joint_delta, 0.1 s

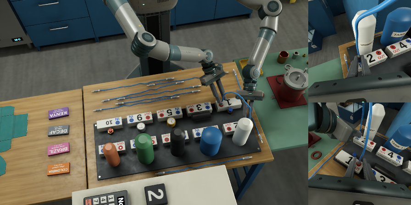R joints 83 -13 -117 80 39 -58 95, 637 265 899, 61 28 -74, 42 -91 1, 26. L joints 69 53 -98 86 31 -23 59, 783 360 877, 73 -20 -65, -26 -97 0, 12. Torso joints 794. Base. Camera 1499 -174 2326, -54 5 -84, 16 99 -5

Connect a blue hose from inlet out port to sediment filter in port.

R454512496515376473553500 L503497492495509500495488 T499 B500500500
